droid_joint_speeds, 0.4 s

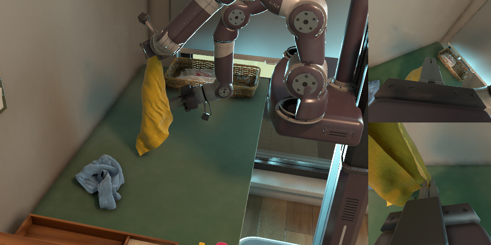R joints -13 39 69 74 -3 -73 0, 519 -71 919, 90 26 -34, 28 -96 0, 6. L joints -2 8 42 89 -82 -48 -116, 539 9 1177, 49 -76 -44, -72 -63 28, 2. Torso joints 804. Base. Camera 127 1312 1744, 19 -83 -53, -97 -24 2

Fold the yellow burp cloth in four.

[-0.01, -0.30, -0.04, 0.28, 0.08, 0.29, -0.29, 0.93, 0.08, -0.12, 0.12, 0.13, -0.02, -0.12, -0.22, 1.00, 0.000, 0.000, 0.000, 0.000]
